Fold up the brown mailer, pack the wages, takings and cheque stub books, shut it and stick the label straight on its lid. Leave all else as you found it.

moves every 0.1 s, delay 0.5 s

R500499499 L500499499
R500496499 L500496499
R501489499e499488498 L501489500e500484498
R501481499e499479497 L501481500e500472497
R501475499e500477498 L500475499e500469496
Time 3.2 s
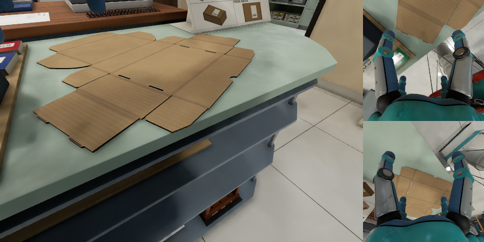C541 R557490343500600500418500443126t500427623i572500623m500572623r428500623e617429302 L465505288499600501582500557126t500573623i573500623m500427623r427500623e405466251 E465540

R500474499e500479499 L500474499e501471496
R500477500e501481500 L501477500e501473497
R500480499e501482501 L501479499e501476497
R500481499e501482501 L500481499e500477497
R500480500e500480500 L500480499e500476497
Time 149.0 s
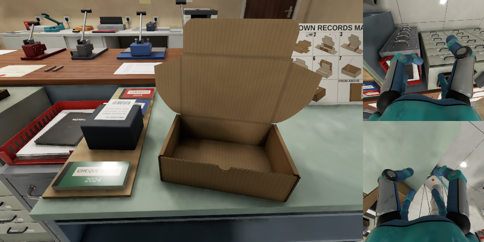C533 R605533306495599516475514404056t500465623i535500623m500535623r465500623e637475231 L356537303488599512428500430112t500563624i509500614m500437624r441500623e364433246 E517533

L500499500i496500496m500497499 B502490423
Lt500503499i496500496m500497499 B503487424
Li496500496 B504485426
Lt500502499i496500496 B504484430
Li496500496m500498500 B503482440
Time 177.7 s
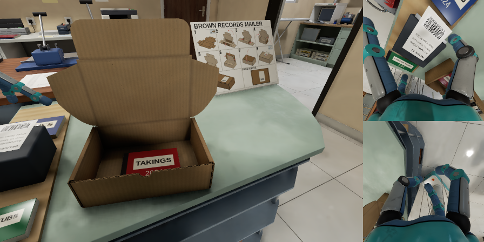C533 R605533306495599516475514404010t500488623i539500623m500512623r403500607e637475231 L407541322500600500477501597116t500565623i596500609m500436623r404500608e362459273 E517533

L482509529501497500500
L493502511
hold
hold
L501516500500500501500
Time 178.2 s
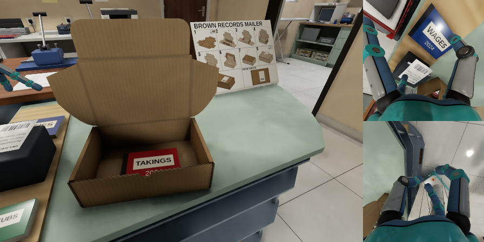C533 R605533306495599516475514404010t500488623i539500623m500512623r403500607e637475230 L386546347501600499471501596116t500565623i596500609m500436623r404500608e365469281 E517533

L501533501e506515509
L501540500
L500537500
L500534498
L500531499
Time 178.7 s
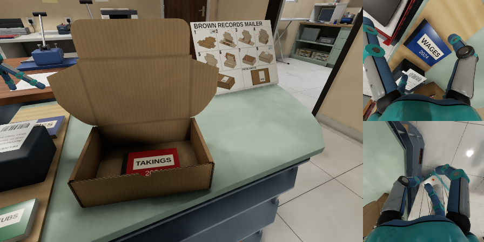C533 R605533306495599516475514404010t500488623i539500623m500512623r403500607e637475231 L386551349500600499470501595116t500565623i596500609m500436623r404500608e366472283 E517533

L499524499
L500515499
L500507499
hold
hold
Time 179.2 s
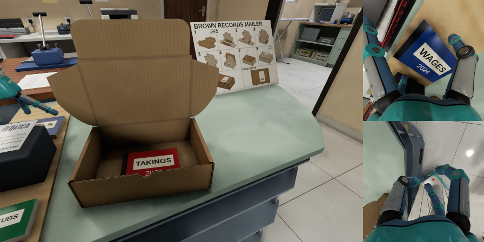C533 R605533306495599516475514404010t500488623i539500623m500512623r403500607e637475231 L386571349500600499470501595116t500565623i596500609m500436623r404500608e370483287 E517533

hold
Lt500491500m500509500
Lt500488500m500513500
Lt500488500
Lt500490500m500500501
Lt500499501m500507501
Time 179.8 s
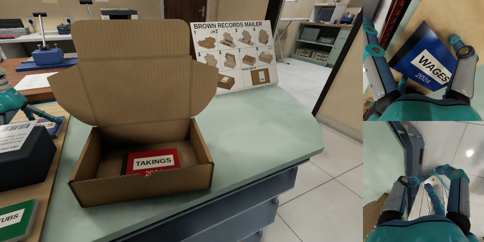C533 R605533306495599516475514404010t500488623i539500623m500512623r403500607e637475231 L386574349499600500470500595116t500565623i596500609m500436623r404500608e370486287 E517533

Lt500493502i496500503m500518501r503500502
Lt500487501i495500504m500529498r505500505
Lt500484501i495500504m500528498r505500504
Lt500480500i495500504m500529497r505500504
Li495500504r505500504
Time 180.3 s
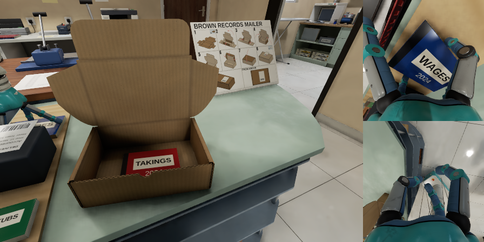C533 R605533306495599516475514404010t500488623i539500623m500512623r403500607e637475231 L386574349499600500470500595102t500557623i596500609m500442623r404500608e371486287 E517533

Li494500504r505500504
Li494500504r505500504
Lt500481500i494500504
L500499499i494500503
L500493499i494500503r505500504
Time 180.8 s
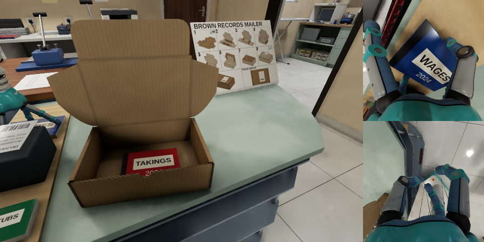C533 R605533306495599516475514404010t500488623i539500623m500512623r403500607e637475231 L386574349500600500470500596099t500558623i589500614m500445623r407500611e370486287 E517533

L499481499i495500503
L499467499i495500502r505500504
L500458500r505500504
L501455500
L500465500
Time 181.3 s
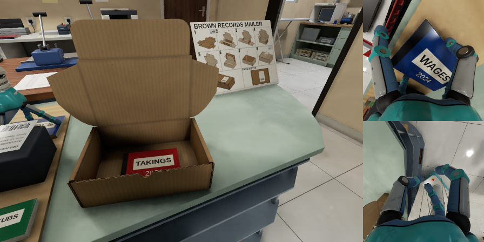C533 R605533306495599515475514404010t500488623i539500623m500512623r403500607e637475231 L386573349500600499470501596099t500558623i580500620m500445623r409500613e370485287 E517533

L500482500
hold
hold
hold
L503477491500501498500
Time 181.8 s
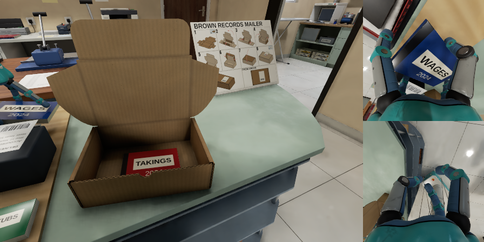C533 R605533306495599516475514404010t500488623i539500623m500512623r403500607e637475231 L386554349499600499470501595099t500558623i575500622m500445623r415500618e367474284 E517533

L508459481501503497500
L515464467501503497500
L523480455500502497500
L529492452500502497500
L533497453500502497500
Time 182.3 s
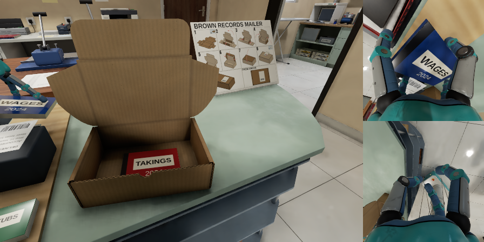C533 R605533306495599515475514404010t500488623i539500623m500512623r403500607e637475230 L387547346501600499471501596099t500558623i575500622m500445623r416500618e366471283 E517533

L538499455500502498500
L541501459500502498500
L545503467500502498500
L548504476500502498500
L553505486500502498500
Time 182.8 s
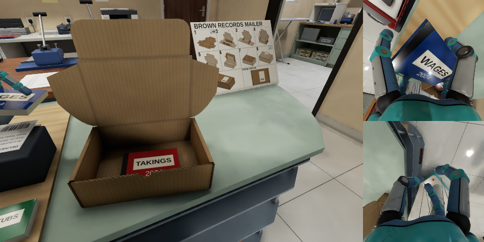C533 R605533306495599515475514404010t500488623i539500623m500512623r403500607e637475231 L400540326505600500476501597099t500558623i575500622m500445623r416500618e361456270 E517533

L555505496500501498500e514537536
L556505498500501498500
L556504496500502498500
L555505493500502498500
L555505493501502498500
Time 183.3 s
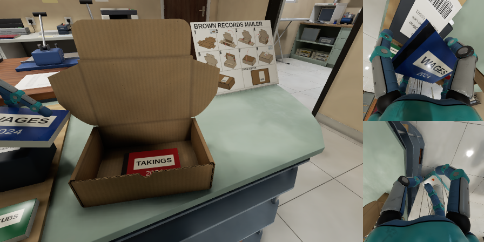C533 R605533306495599516475514404010t500488623i539500623m500512623r403500607e637475231 L426542310508600501479501598099t500558623i575500622m500445623r416500618e362463276 E517533

L554505502
L552505514500501498500
L550506523500501498500
L544507527e544511521
L524514518
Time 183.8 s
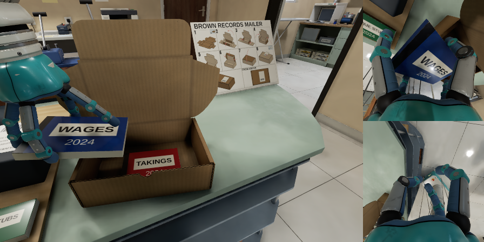C533 R605533306495599516475514404010t500488623i539500623m500512623r403500607e637475231 L457546308512599501482501598099t500558623i575500622m500445623r416500618e379485297 E517533

L505521507
L496527500
L497531499
L500530499
L500526499
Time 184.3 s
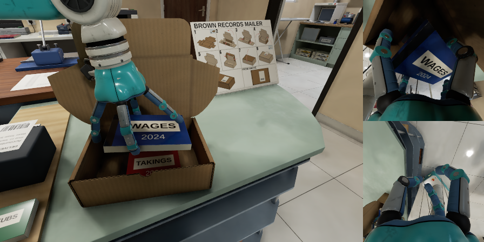C533 R605533306495599515475514404010t500488623i539500623m500512623r403500607e637475230 L480551319513599501483501599099t500558623i575500622m500445623r416500618e401494309 E517533

L499519499
L499513499
L500506499
hold
hold
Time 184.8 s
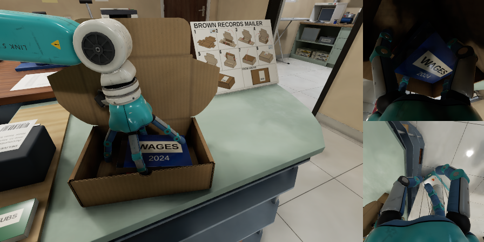C533 R605533306495599515475514404010t500488623i539500623m500512623r403500607e637475230 L480568319513599501483501599099t500558623i575500622m500445623r416500618e402503306 E517533

L500498500
hold
hold
hold
hold
hold
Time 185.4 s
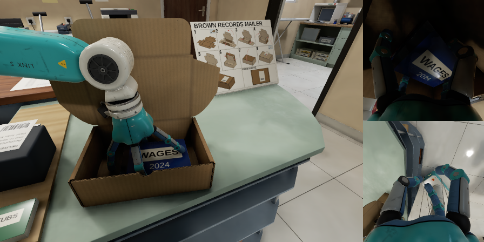C533 R605533306495599516475514404010t500488623i539500623m500512623r403500607e637475231 L480571319514599502483501599099t500558623i575500622m500445623r416500618e403504305 E517533

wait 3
Lt500490500m500515500
Lt500499500m500500501
Lt500501500m500499500
Lt500503501m500498500
Lm500498500
Li501500499m500498500r499500499
Lt500499500i504500498m500497500r498500499
Lt500499499i510500495m500496500r493500495
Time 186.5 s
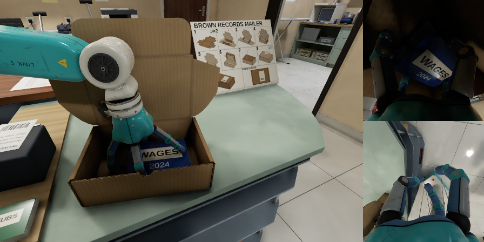C533 R605533306495599516475514404010t500488623i539500623m500512623r403500607e637475231 L480571319514599501483501599103t500559623i575500622m500443623r416500618e403504305 E517533

Lt500500499i515500492r492500494
hold
L500493499t500501500i511500493r496500497
L499482499i507500494
L499469499i505500496r497500497
L499460499r496500497
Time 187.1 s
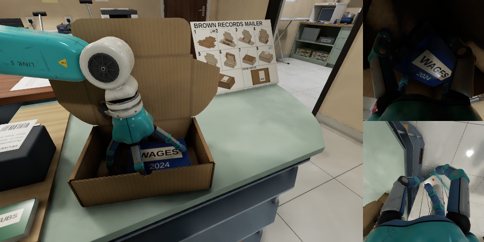C533 R605533306495599516475514404010t500488623i539500623m500512623r403500607e637475231 L480571319514599501483501599108t500561624i581500619m500439623r412500615e403504305 E517533

L500455499
L500454499
L488462492
L466478479
L450490473
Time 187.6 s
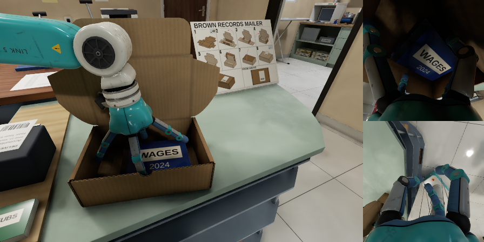C533 R605533306495599515475514404010t500488623i539500623m500512623r403500607e637475231 L480562319514599501483501599110t500562623i595500609m500438623r407500611e401499307 E517533

L444493476
L443492487500499501500
L442492500499498502500e457460463
L440492506499497502500
L440492504499497502500
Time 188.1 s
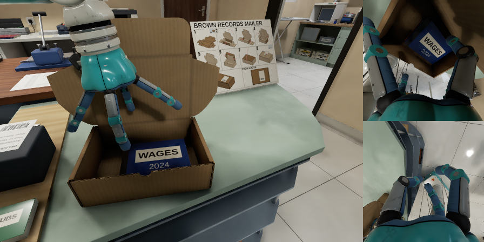C533 R605533306495599515475514404010t500488623i539500623m500512623r403500607e637475231 L467544312514599502483501599110t500562623i596500609m500438623r404500609e388488303 E517533

L440491501499497502500
L441490501500496503500
L445491511500495503500
L454493530499495503500
L462495545499496503500
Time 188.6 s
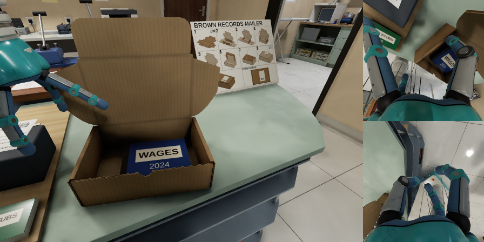C533 R605533306495599515475514404010t500488623i539500623m500512623r403500607e637475231 L438540310511599501480501598110t500562623i596500609m500438623r404500609e365467281 E517533

L469496553500496503500
L475499555500495504500
L481504556500494505500
L488505543500495504500
L495502520
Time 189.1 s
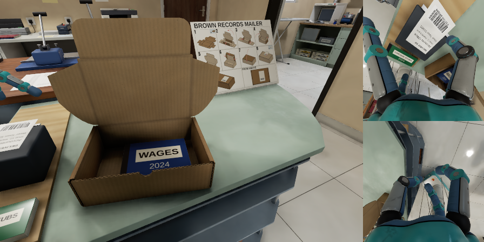C533 R605532306495599516475514404010t500488623i539500623m500512623r403500607e637475231 L408536319506600500472501596110t500562623i596500609m500438623r404500609e361455270 E517533

hold
hold
hold
B500500504
B498500514
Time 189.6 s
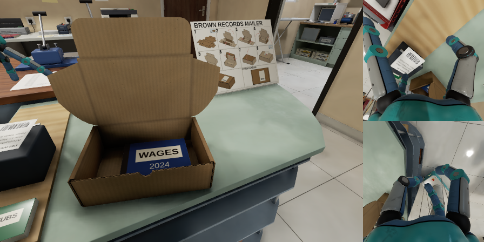C533 R605533306495599515475514404010t500488623i539500623m500512623r403500607e637475230 L397537345501600499464501593110t500562623i596500609m500438623r404500609e366468282 E517533

B497500530
R498497498 L498498497 B496501545
L498499498500499500500 B494502555
R500500502 B493503565
L499499499 B493505572
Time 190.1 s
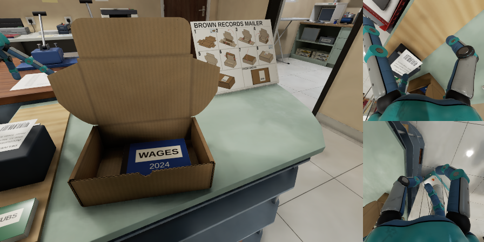C533 R605533306495599515475514404010t500488623i539500623m500512623r403500607e637475231 L397537346500600500464500593110t500562623i596500609m500438623r404500609e365468281 E517533

R499499500 B492507573
B492509573
B494511569
B494513558
B494515541
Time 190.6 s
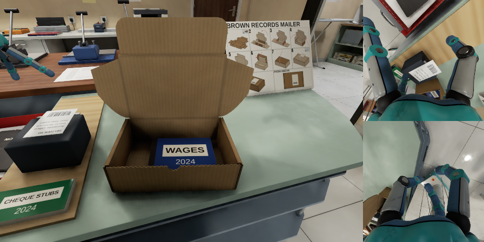C533 R604532306495599516475514404010t500488623i539500623m500512623r403500607e636475234 L397537345500600500463500593110t500562623i596500609m500438623r404500609e364468279 E517533

L502498500 B495517527
R501498499
L500499501
R501499498 L501498500
L500498499
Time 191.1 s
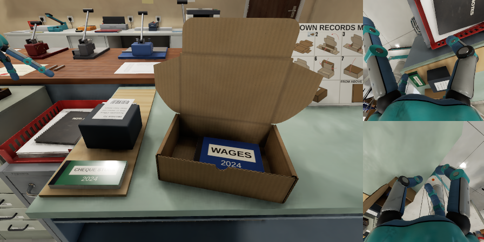C533 R604533306495599515475514404010t500488623i539500623m500512623r403500607e637475231 L397537345500600500463500593110t500562623i596500609m500438623r404500609e366468282 E517533

hold
L500499500500501500500
hold
hold
hold
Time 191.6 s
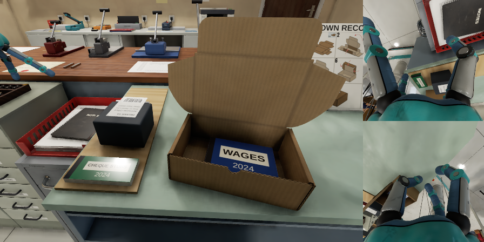C533 R605533306495599516475514404010t500488623i539500623m500512623r403500607e637475231 L397537346500600500463500593110t500562623i596500609m500438623r404500609e366468282 E517533

L520500489t500499500m500501500 B500500500
L540501478500501500500t500490500m500509500
L549502476500503500500t500488500m500511500
R499498499 L545501472500504500500m500511500
R497497499 L543501471500506500500t500495500m500509500
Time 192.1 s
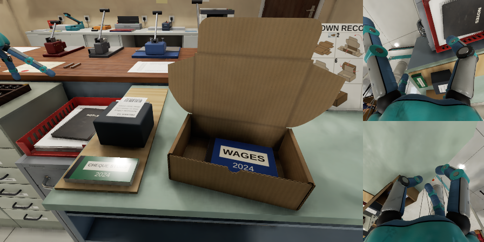C533 R605533306495599516475514404010t500488623i539500623m500512623r403500607e637475231 L397537346500600500464500593110t500562623i596500609m500438623r404500609e366468282 E517533

L545502475500507500500t500497500m500504500
L546503476499508500500t500496500m500504500
L546503475500509499500t500501500m500507499r501500500
R500497497 L546504474500511499500t500501500m500502500r500500499
R501498498 L546505476500513500500t500498500r499500499
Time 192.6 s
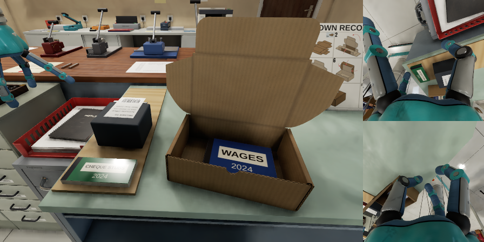C533 R604532306495599516475514404010t500488623i539500623m500512623r403500607e637475231 L421539333500600500470500595086t500550623i596500609m500450623r404500609e368471286 E517533

R502500499 L545510478500517500500t500494499m500508499r500500501
R501499499 L539512480500519500500t500498500m500499500r499500500e528518520
L521507488500512500500
L506501496t500501500
hold
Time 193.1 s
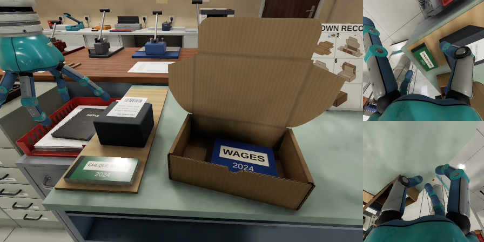C533 R604532306495599516475514404010t500488623i539500623m500512623r403500607e637475231 L444541321500600500486500599080t500549623i596500609m500456623r405500609e379481297 E517533

hold
hold
hold
L500516500
L501533501
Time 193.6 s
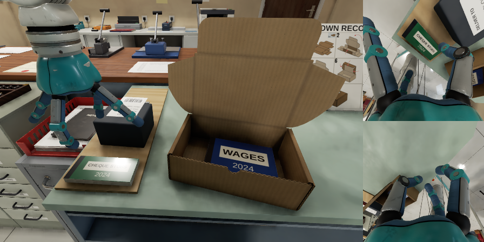C533 R605533306495599516475514404010t500488623i539500623m500512623r403500607e637475231 L458545314500600500507500600077t500546623i596500609m500455623r403500608e387486302 E517533

L500538500
L500536500
L500534499
L500531499
L500525499
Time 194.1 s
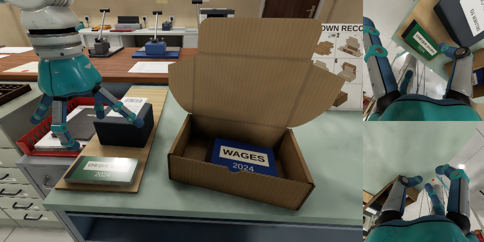C533 R605533306495599516475514404010t500488623i539500623m500512623r403500607e637475231 L458551315500600500506500600077t500545623i596500609m500455623r403500608e387491302 E517533

L500516499
L499507499
hold
hold
hold
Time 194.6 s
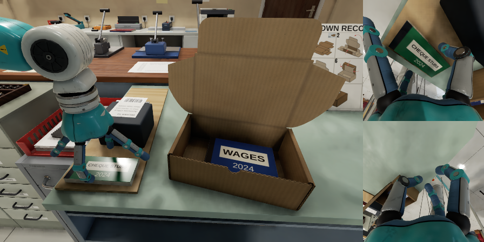C533 R605533306495599516475514404010t500488623i539500623m500512623r403500607e637475231 L458571315500600500506500600077t500545623i596500609m500454623r403500608e389501299 E517533

hold
Lt500491500m500508500
Lt500488500m500512500
Lt500488500m500500499
Lt500494499m500509499r501500501
Lt500490497i497500502m500519495r503500503
Lt500487495i494500505m500529492r506500505
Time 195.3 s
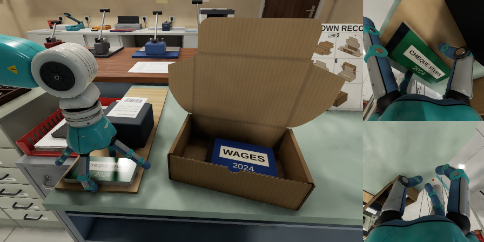C533 R605533306495599516475514404010t500488623i539500623m500512623r403500607e637475231 L458573315500600500506500600076t500544623i596500609m500454623r403500608e390502299 E517533

Lt500486496m500525493r507500505
Lt500483495i495500504m500525493r506500504
Li495500504m500524493r505500504
Li494500504r506500504
hold
